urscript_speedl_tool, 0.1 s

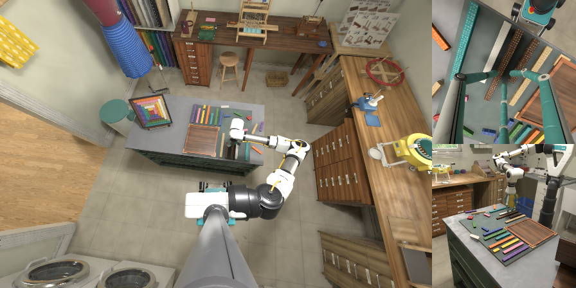R 128 1093 431, 0 100 0, -98 0 19, 32, tips 0 -23 199, 19 11 199, -19 11 200. Base. Camera 1165, 0 93 36, 100 0 0

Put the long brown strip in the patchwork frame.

speedl(in_tool([-0.002, -0.019, 0.020, -0.01, 0.00, 1.13]), a=5)
rq_move(201)
set_thumb([0.000, 0.000, 0.000])
set_index([0.000, 0.000, 0.000])
set_middle([0.000, 0.000, 0.000])
set_base([0.000, 0.000, 0.00])
